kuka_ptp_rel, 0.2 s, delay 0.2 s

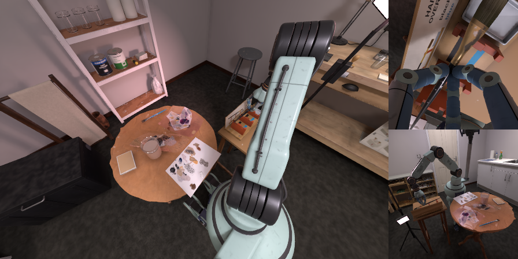R joints 72 38 90 23 56 95, 180 -494 79, 12 14 -98, -99 3 -11, 3, tips 0 -15 146, 6 4 146, -6 3 147. Torso joints 166. Base. Head -45 55. Camera 31 159 665, 41 -40 -82, -71 -71 0

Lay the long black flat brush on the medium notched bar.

PTP_REL {A1 -0.01, A2 0.07, A3 -0.09, A4 -0.02, A5 0.04, A6 0.03}
GRIP(0.0)
